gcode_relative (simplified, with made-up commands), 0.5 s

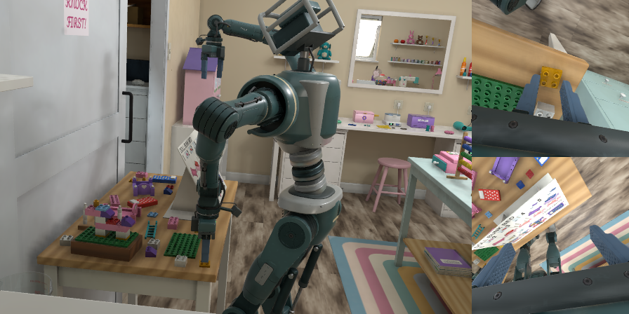R 495 -213 498, 0 0 -100, 0 -100 0, 110. L 132 370 32, -1 1 -100, -52 86 1, 31. Base. Camera -489 1431 638, 44 -86 -24, -88 -47 8

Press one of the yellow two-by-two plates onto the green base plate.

T2 G91 G1 X0.5 Y0.0 Z-10.8
